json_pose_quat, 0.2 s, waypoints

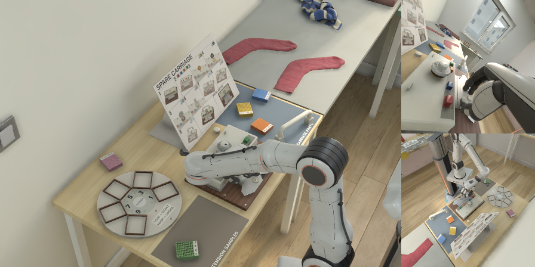R 340 -337 58, -21 -26 -94, -59 -73 34, 34, tips 21 38 176, 34 93 178, 9 93 177, -14 59 86, -31 57 78. Base. Camera 277 847 1391, 12 -71 -70, -98 -19 1
{"arm": {"position": [0.340, -0.337, 0.058], "rotation": [0.161, 0.929, -0.328, -0.056], "gripper": 0.034, "thumb": [0.021, 0.038, 0.176], "index": [0.034, 0.093, 0.178], "middle": [0.009, 0.093, 0.177], "ring": [-0.014, 0.059, 0.086], "little": [-0.031, 0.057, 0.078]}, "base": [0.000, 0.000, 0.000]}

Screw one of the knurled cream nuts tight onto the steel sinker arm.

{"arm": {"position": [0.341, -0.343, 0.057], "rotation": [0.162, 0.929, -0.328, -0.056], "gripper": 0.020, "thumb": [0.022, 0.042, 0.176], "middle": [0.008, 0.091, 0.177]}}
